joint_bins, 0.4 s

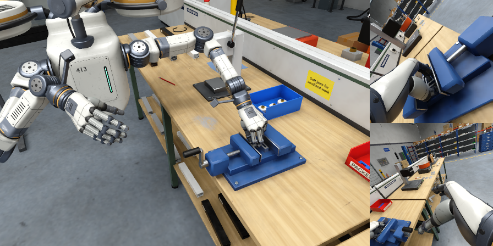R joints 60 32 -40 127 -137 72 -87, 453 35 1232, 19 81 -55, 98 -10 18, 96, tips 15 -12 123, 21 106 124, 4 106 125, -13 107 122, -28 104 102. L joints 54 95 -78 95 77 -20 7, 431 476 968, 16 12 -98, -99 5 -15, 19, tips 14 -29 124, 24 -64 125, 7 -64 125, -10 -42 56, -22 -42 51. Torso joints 645. Camera 1019 -1 1605, -76 28 -59, 38 92 -6

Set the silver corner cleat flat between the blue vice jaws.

180 81 88 99 117 172 120 255 128 128 128 128 128 128 128 128 128 128 128 128 128 128 128 137 138 143 137 145 105 114 102 128 130 128 128 127 128 128 128 128 128 129 131 129 129 133 128
